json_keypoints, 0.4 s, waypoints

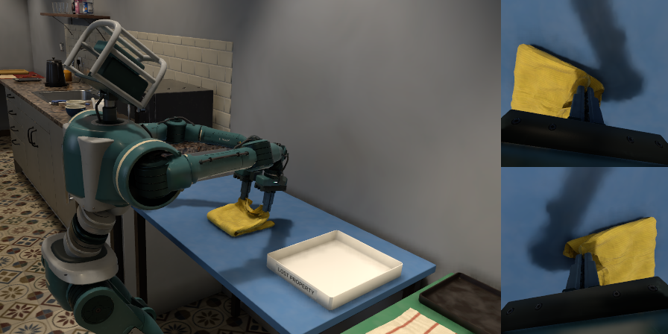R 563 -83 873, -14 0 -99, -99 9 14, 3. L 563 53 872, -14 1 -99, 98 11 -14, 4. Base. Camera -413 -1198 1507, 59 74 -31, 79 -61 5
{"right": {"points": [578.9, -83.1, 992.2, 573.9, -83.9, 871.8, 551.3, -81.8, 874.9]}, "left": {"points": [579.7, 51.4, 991.0, 574.1, 54.0, 870.6, 550.9, 51.5, 873.9]}, "base": [0.0, 0.0, 0.000]}

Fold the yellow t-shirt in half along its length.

{"right": {"points": [587.3, -84.3, 984.2, 583.2, -85.2, 863.7, 558.7, -82.9, 867.0]}, "left": {"points": [587.5, 50.0, 983.3, 582.0, 52.6, 863.0, 560.5, 50.2, 865.9]}}
